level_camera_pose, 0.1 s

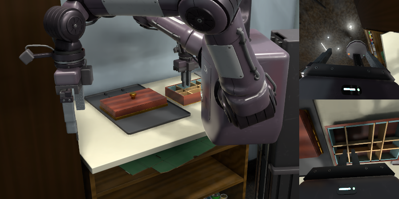R 148 606 1622, 1 100 0, 86 -1 51, 14. L -179 352 761, 0 100 0, -2 0 100, 110. Base. Camera 682, -1 39 92, 100 4 0
R537652656501600500586499551014 L455588440500600500498500600110 B500500500

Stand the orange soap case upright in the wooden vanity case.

R538647656500600500587500549054
